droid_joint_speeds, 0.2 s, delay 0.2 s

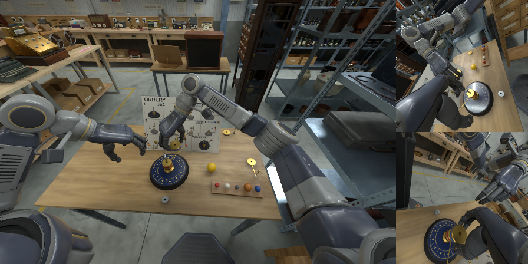R joints -3 81 -64 59 103 -93 -67, 438 112 1067, 0 0 -100, -64 77 0, 38, tips 15 19 124, 24 73 125, 6 71 125, -10 43 56, -22 42 51. L joints 77 69 -54 118 102 -97 -22, 352 242 1112, 1 0 -100, -49 87 0, 58, tips 15 -10 125, 24 -83 125, 6 -84 126, -10 -40 66, -21 -39 60. Torso joints 622. Base. Camera 114 5 1483, 69 3 -73, 4 -100 0

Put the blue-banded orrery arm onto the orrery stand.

[-0.17, -0.06, -0.03, -0.18, -0.06, 0.11, -0.08, 0.76, 0.000, 0.000, 0.000, 0.000, 0.000, 0.000, 0.000, 0.000, 0.000, 0.000, 0.000, 0.000, 0.000, 0.000, 0.000, 0.00, 0.00, -0.01, 0.01, -0.01, 0.01, 0.01, 0.39, 0.000, 0.000, 0.000, 0.000, 0.000, 0.000, 0.000, 0.000, 0.000, 0.000, 0.000, 0.000, 0.000, 0.000, 0.000, 0.003, 0.000, 0.000, 0.00]
